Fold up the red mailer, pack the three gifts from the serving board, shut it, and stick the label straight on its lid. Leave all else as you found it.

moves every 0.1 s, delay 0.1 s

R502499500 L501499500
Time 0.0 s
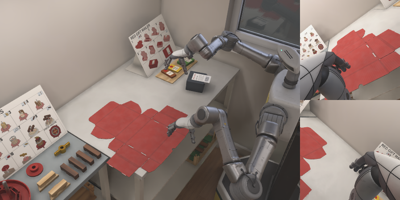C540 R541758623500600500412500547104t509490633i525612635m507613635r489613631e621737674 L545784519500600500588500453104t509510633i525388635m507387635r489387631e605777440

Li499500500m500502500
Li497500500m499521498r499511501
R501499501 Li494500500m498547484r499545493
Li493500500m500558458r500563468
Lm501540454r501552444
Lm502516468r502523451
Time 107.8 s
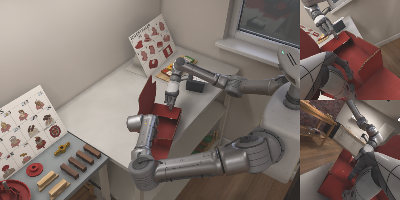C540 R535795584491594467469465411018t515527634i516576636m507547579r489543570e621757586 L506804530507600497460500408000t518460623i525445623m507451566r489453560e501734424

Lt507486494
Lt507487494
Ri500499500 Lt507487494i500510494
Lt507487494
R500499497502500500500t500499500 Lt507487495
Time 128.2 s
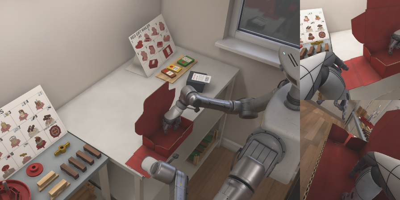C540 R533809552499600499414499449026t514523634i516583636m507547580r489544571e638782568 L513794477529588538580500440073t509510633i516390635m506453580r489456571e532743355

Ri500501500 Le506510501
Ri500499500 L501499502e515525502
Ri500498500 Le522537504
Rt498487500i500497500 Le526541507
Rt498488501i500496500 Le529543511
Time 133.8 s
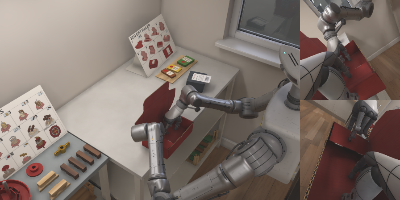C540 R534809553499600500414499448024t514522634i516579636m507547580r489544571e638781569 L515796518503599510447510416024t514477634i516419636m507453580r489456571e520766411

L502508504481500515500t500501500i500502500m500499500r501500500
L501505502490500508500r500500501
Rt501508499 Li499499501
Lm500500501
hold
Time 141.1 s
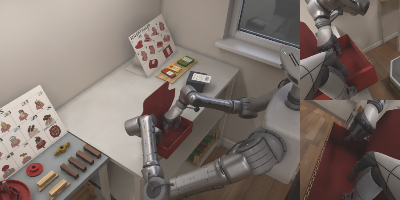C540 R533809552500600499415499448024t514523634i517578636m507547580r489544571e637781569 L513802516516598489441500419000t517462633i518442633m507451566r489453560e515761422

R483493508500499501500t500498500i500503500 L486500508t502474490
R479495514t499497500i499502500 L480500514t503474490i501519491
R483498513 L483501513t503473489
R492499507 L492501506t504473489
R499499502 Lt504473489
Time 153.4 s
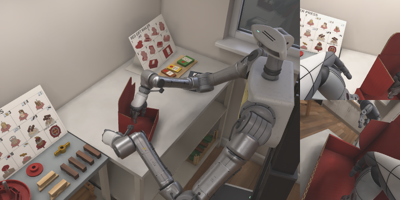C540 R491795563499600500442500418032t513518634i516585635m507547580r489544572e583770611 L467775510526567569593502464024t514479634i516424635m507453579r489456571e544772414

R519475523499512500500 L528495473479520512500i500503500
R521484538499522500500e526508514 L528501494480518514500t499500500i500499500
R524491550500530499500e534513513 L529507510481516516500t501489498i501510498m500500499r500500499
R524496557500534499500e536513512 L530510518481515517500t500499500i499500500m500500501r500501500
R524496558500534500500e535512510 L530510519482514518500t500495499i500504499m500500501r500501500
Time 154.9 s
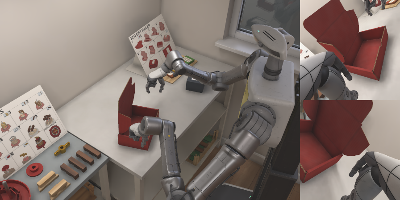C540 R510782605500600500401500490032t513517634i516585635m507547580r489544572e609777623 L493782506500600500558500419016t515472634i516427635m507453580r489457572e536759407

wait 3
Rt500499500i500501501m500500501
Rt499493501i502508502m499501513r500498505
Rt497484501i505514502m498510534r500501526
Rt496477499i506522499m499540549r499530553
Rt497480498i507519498m500556540r497560552
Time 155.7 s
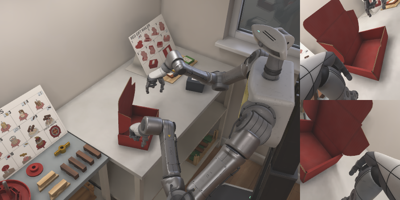C540 R510782605500600500401500490052t511506636i520597637m506552606r489542590e609777623 L493782506500600500558500419016t515472634i516427635m507453580r489457572e536759407

Ri504512498m501546518r499560529
Rm501526502r502535507
Rm501514500r502517498
Rr501509498
Rt500501501m500499500r500504499
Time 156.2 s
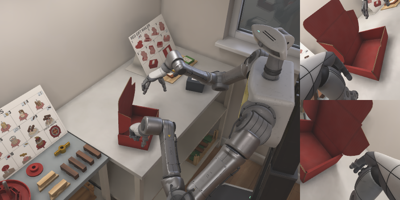C540 R510782605500600500401500490104t509490633i525612635m506609635r489607633e609777623 L493782506500600500558500419016t515472634i516427635m507453580r489457572e536759407

R508499514500503500500t501507501i500497500r500497500
R519500537500508500500i500496500m500496500r500495500
R527500553500511500500t501503500i500498500m500495500r500495500
R529500558500511500500r500496500 L502499501
R529499557500512500500t500499500i501504498r500498500
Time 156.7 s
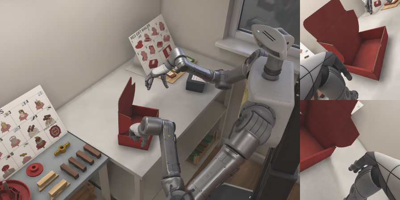C540 R518782621500600500400500501093t510495634i524603637m506606635r489606631e620775629 L493782506500600500558500419016t515472634i516427635m507453580r489457572e536759407

R528500556500512500500i501504498e526496510
R527500556501512500500t499501500m500498500
R527500557501511500500t500512502i500499500m500496500
R528499557501512500500t500503500i500506498m500501500
R529499557500512500500i500506498m500502500
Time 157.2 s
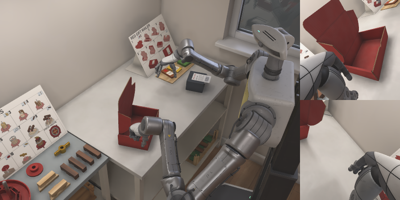C540 R531782651500600500402500522084t510501635i524600638m506602635r489605631e634772634 L493782506500600500558500419016t515472634i516427635m507453580r489457572e536759407

R528500555500512499500
R528499556501512500500
R528499556501512500500i501505498
R528499556501512500500
R528499556501512500500t500508501i500505499m500497500e504490508
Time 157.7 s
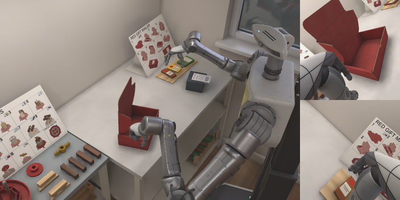C540 R544782678500600499408500540089t510498634i524603638m506604635r489605631e641768638 L493782506500600500558500419016t515472634i516427635m507453580r489457572e536759407

R528500556501512500500t501520501i500498500m500494500
R527500555501511499500t500498499i500505498m500501500
R527499556501512499500t499492499i500504498m500503500
R527499555502512500500t498488499
R526501552502511500500
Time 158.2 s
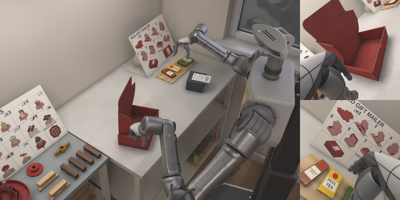C540 R559783711500600499420501560087t510500634i524603638m506604635r489605631e643760645 L493782506500600500558500419016t515472634i516427635m507453580r489457572e536759407

R520509539501508500500
R511519520501505500500i501505498
R504519506t500509501i500504499m500497500
R500510500t501520501i500498500m500494500
Rt501530499i500491501m500491500
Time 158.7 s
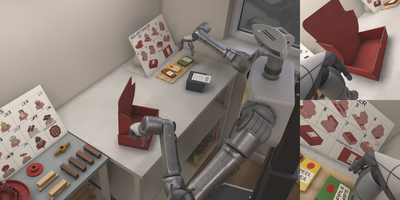C540 R565789725499600499427500568084t511502635i524603637m506602635r489605631e641759645 L493782506500600500558500419016t515472634i516427635m507453580r489457572e536759407

Rt499491499i501509498m500503500
Ri501511497
hold
Ri500504498
R500498497i500504498
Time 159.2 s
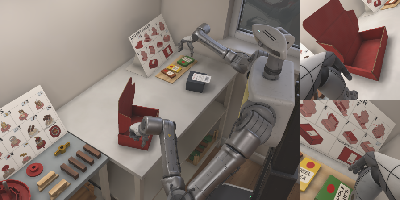C540 R565790725500600500427500568088t510500634i525604637m506604635r489605631e641759645 L493782506500600500558500419016t515472634i516427635m507453580r489457572e536759407

hold
Rt500502500i500507498m500499500
Rt500514501i500501500m500496500
Rt501525501i500494501m500493500
R501501499t501525499i500490501m500493500
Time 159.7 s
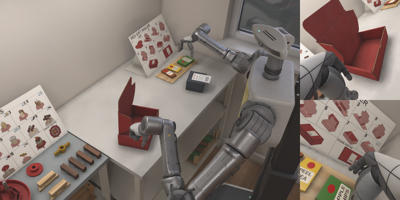C540 R565790725500600500427500568081t511506635i524604637m506601635r489605631e641759645 L493782506500600500558500419016t515472634i516427635m507453580r489457572e536759407

R502514499t498487498i501503498m500504500
R504527499i501510497
R504533499i500506498
R503530500m500502500
R501524499500501500500t500498500
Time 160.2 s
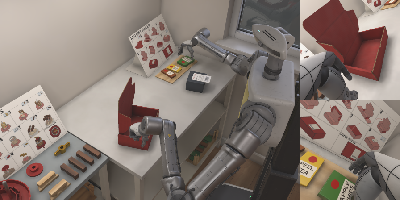C540 R566799725500600500427500568089t510500634i525606636m506603635r489605631e641762643 L493782506500600500558500419016t515472634i516427635m507453580r489457572e536759407

R501515499t501504500m500498500r500498500
R500507498t501507501i500496500m500495500r500495500
Rt501506500m500495500r500495500
Rt501505500i500496500m500495500r500495500
Rt501504500i500496500m500495500r500495500
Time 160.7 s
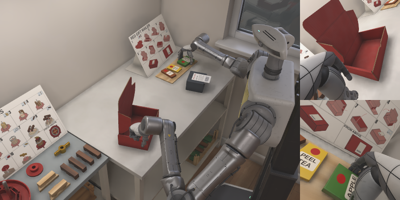C540 R566807725500600500427500569079t511504634i525600636m506599635r489600631e640765641 L493782506500600500558500419016t515472634i516427635m507453580r489457572e536759407

R501498499t501505500m500495500r500495500
Rt501505500i500496500m500495500r500495500
Rt500499500i500496500m501500500r500495500
Rt500499500m500501500r500501500
Rt500503500i500501500m500499500r499500500
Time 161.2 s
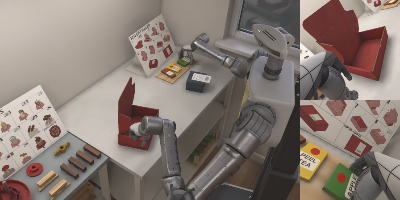C540 R566807725500600500427500569073t511505634i524595636m507595635r489594631e640764641 L493782506500600500558500419016t515472634i516427635m507453580r489457572e536759407

Rt501509500i501500500m500498500r500499500
Rt501511500i500498500m500497500r500499500
Rt500509500
Rt500508500i500496500m500496500
Rt500508500i500496500
Rt500508500
Rt500508500m500497500
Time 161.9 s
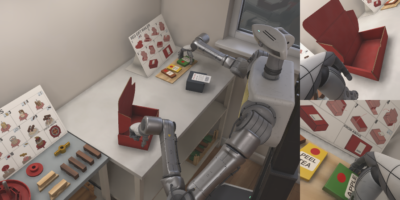C540 R566807725500600500427500569071t512508634i525595636m507595635r488595631e640764641 L493782506500600500558500419016t515472634i516427635m507453580r489457572e536759407

R501495499
R501483499
R500468499
R499451497
R498442494
R492450482500498500500
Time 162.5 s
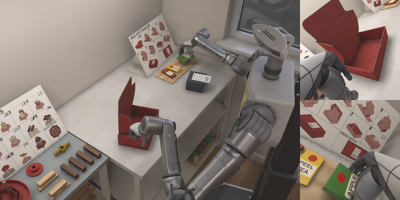C540 R566792725500600500427500569071t512508634i525595636m507595636r488595631e642759645 L493782506500600500558500419016t515472634i516427635m507453580r489457572e536759407

R485465469500497500500
R477482455500496500500
R472493446500495500500
R469499440499495500500
R469499439499495500500
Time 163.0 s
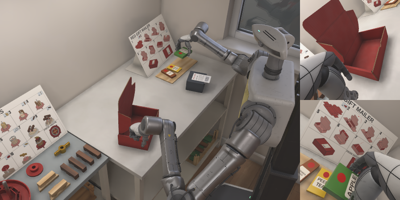C540 R556780705500600501423499564071t512508634i525595636m507595636r488595631e642764642 L493782506500600500558500419016t515472634i516427635m507453580r489457572e536759407

R469499439499494500500
R469499439499494500500
R468499439499494500500
R468499439500495500500
R469499439500495500500e473514485
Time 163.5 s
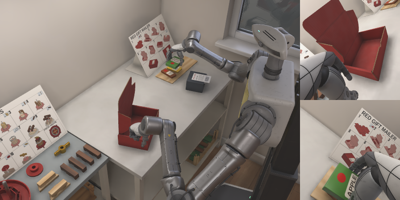C540 R540781674500600501417500556071t512508634i525595636m507595636r488595631e634772635 L493782506500600500558500419016t515472634i516427635m507453580r489457572e536759407

R469499440499494500500e471513484
R469499440499494500500
R470499441499495500500
R470499440499495500500
R469499440500494500500
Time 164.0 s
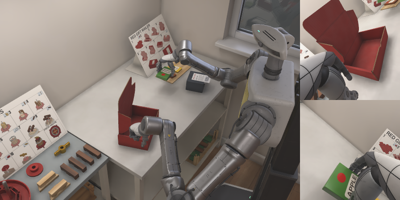C540 R524781643500600500413500549071t512508634i525595636m507595636r488595631e619777626 L493782506500600500558500419016t515472634i516427635m507453580r489457572e536759407

R470499441500494500500
R472499440499494500500
R474499439499494500500
R477500438500494500500
R480500438500494501500
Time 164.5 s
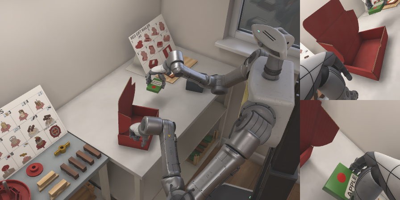C540 R511781614500600500409500540071t512508634i525595636m507595636r488595631e605780617 L493782506500600500558500419016t515472634i516427635m507453580r489457572e536759407

R482500437499494501500
R483500436499493500500
R483500436500493500500
R484501438500494500500e474498472
R482502442499494500500e475495476
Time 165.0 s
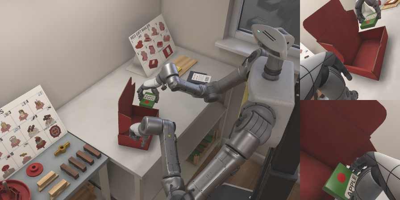C540 R500781578500600501404500529071t512508634i525595636m507595636r488595631e589781598 L493782506500600500558500419016t515472634i516427635m507453580r489457572e536759407

R478506454e476489489
R477509469e480488495
R485507486
hold
R501499501
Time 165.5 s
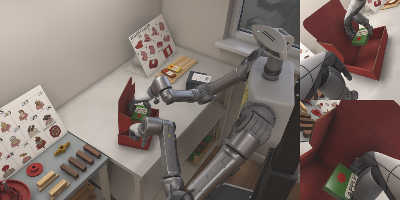C540 R491785560501600501403501525071t512508634i525595636m507595636r488595631e581777594 L493782506500600500558500419016t515472634i516427635m507453580r489457572e536759407

R502498501500499501500
R501499501
hold
R501503501
R502515501
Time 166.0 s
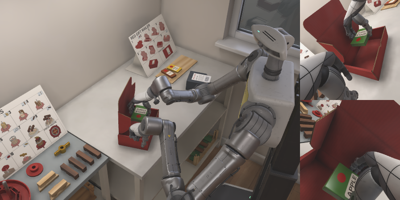C540 R491785560500600500403500524071t512508634i525595636m507595636r488595631e581778594 L493782506500600500558500419016t515472634i516427635m507453580r489457572e536759407

R502529501
R502538501
R502538500
R502532500
R501524500
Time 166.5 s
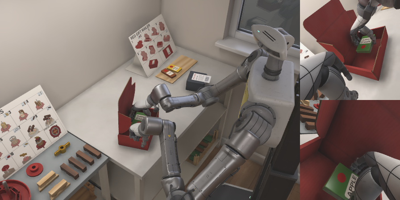C540 R491800560500600500403500524071t512508634i525595636m507595636r488595631e587782593 L493782506500600500558500419016t515472634i516427635m507453580r489457572e536759407

R501517500
R502512501t501506500i499498500
Rt500502500i500499500m500499500r500499500
R501501501t500499500i500501500m500501500r500501500
hold
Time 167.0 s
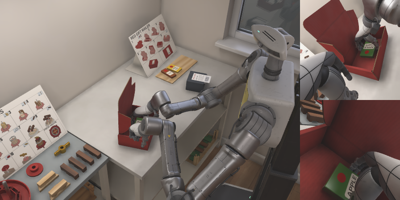C540 R491809560500600500403500524072t512507634i525595635m507595636r488595631e591784593 L493782506500600500558500419016t515472634i516427635m507453580r489457572e536759407

Rt500499500i500501500m500501500r500502500
Rt500499500i500501500m500502500r500502500
Rt499497500i500504500m500504500r500504500
Rt499496500i500504500m500504500
Ri500502500m500502500
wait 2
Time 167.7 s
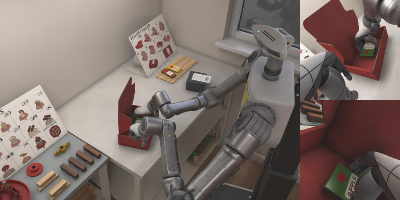C540 R491808560500600500403500524082t511502634i525600636m507600636r488600631e591784593 L493782506500600500558500419016t515472634i516427635m507453580r489457572e536759407

hold
hold
hold
R502499501
R502499502
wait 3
R501481501e492493505
R501462501
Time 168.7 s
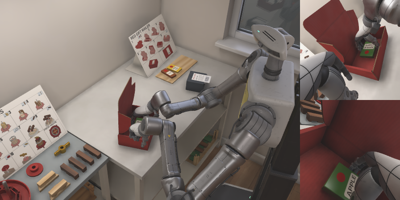C540 R491808560500600500403500524082t511502634i525600636m507600636r488600631e590784594 L493782506500600500558500419016t515472634i516427635m507453580r489457572e536759407

R501452501
R503454501t500498500i500502500m500501500r500502500
R511458508t499495500i500505500m500505500r500505500
R520465518t499492500i500508500m500508500r500508500
R524477536500502500500t499491500m500510500r500509500
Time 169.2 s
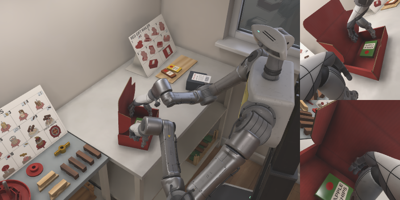C540 R493788561500600500403499524086t510500634i525602636m507602636r488603631e584779595 L493782506500600500558500419016t515472634i516427635m507453580r489457572e536759407

R524489552500503499500i500506500r500507500e521499531
R521497561500504499500e526498535
R519499563500504500500e527497534
R518500562500505500500e527497531
R518500562500505500500
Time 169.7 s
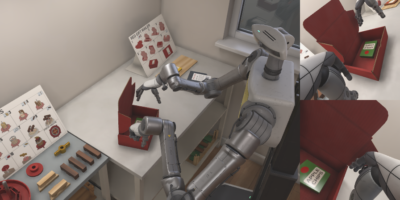C540 R504781590500600500404500529104t509491633i525611635m507612636r488612631e598779613 L493782506500600500558500419016t515472634i516427635m507453580r489457572e536760407

R519499562500505500500
R520499561500505500500
R522500560501505500500
R523500560501504500500
R524500560501504500500
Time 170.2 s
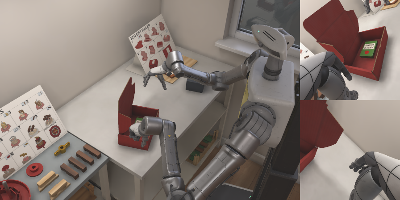C540 R513782622500600500407500538104t509491633i525611635m507612636r488612631e614776627 L493782506500600500558500419016t515472634i516427635m507453580r489457572e536760407

R525500559500505500500
R526500559500505500500
R526499559501505500500
R526499559501505500500
R526500558500505500500
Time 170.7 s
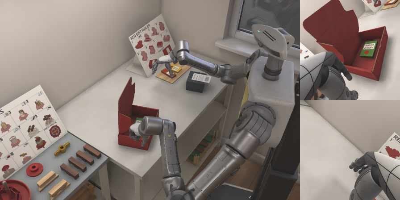C540 R525782654500600500411500545104t509491633i525611635m507612636r488612631e628770636 L493782506500600500558500419016t515472634i516427635m507453580r489457572e536760407

R525499558500505500500
R525499559501505500500
R525499558501505500500
R526500558501505500500
R525500556501505500500
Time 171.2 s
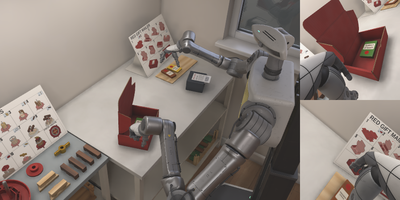C540 R538782685500600499415500552104t509491633i525611635m507612636r488612631e636763643 L493782506500600500558500419016t515472634i516427635m507453580r489457572e536760407

R523503551501504500500
R515513533501503500500
R507521515
R502517503
hold
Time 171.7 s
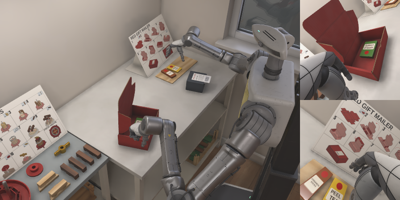C540 R545789704500600499418501557104t509491633i525611635m507612636r488612631e638761644 L493782506500600500558500419016t515472634i516427635m507453580r489457572e536760407

hold
hold
hold
hold
R500498498
R500498497
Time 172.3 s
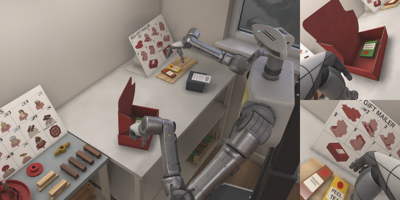C540 R545789704500600500418500557104t509491633i525611635m507612636r488612631e638761644 L493782506500600500558500419016t515472634i516427635m507453580r489457572e536759407

hold
hold
hold
R500513498
R500528498
R501535498
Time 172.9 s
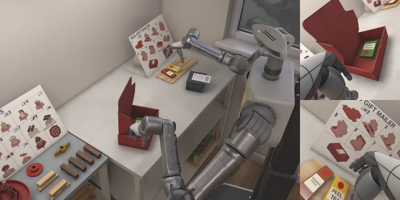C540 R545791703500600500418500557104t509491633i525611635m507612636r488612631e638762644 L493782506500600500558500419016t515472634i516427635m507453580r489457572e536759407

R501531499
R501524499
R500516498t500503500i500497500m500499499r500499500
R500507498t501506501i500494501m500496500r500495500
Rt501506500i500495500m500495500
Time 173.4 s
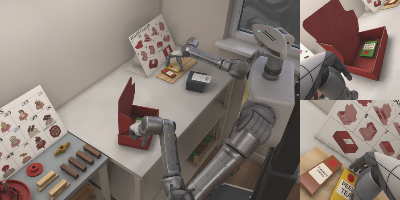C540 R545807703500600500418500557101t509493634i525609635m507611635r488612631e637767639 L493782506500600500558500419016t515472634i516427635m507453580r489457572e536759407

R501499499t501505500i500495500m500494500r500495500
Rt501504500m500495500r500495500
Rt501505500i500496500m500495500r500495500
Rt500502500i500495500m500495500r500495500
Rt500500501i500501500m500495500r500495500
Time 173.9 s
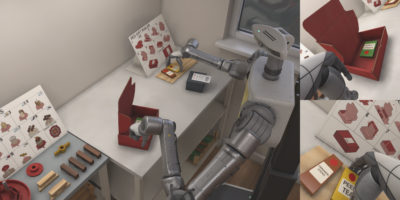C540 R545807703500600500418500557087t510499634i525603635m507603635r488603631e637767639 L493782506500600500558500419016t515472634i516427635m507453580r489457572e536759407

Rt500506501i500499500m499500500r500495500
Rt501512501i500497501m500501500r501500500
Rt501512500
Rt500509500m500498500r500499500
Rt500507500i499495500r500498500
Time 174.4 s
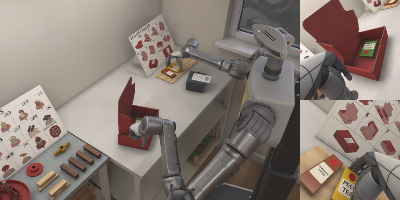C540 R545807703500600500418500557086t510501634i525603636m507604635r489603631e637767639 L493782506500600500558500419016t515472634i516427635m507453580r489457572e536759407

Rt500507501
Rt500508501
R501496499
R501484499
R500469499
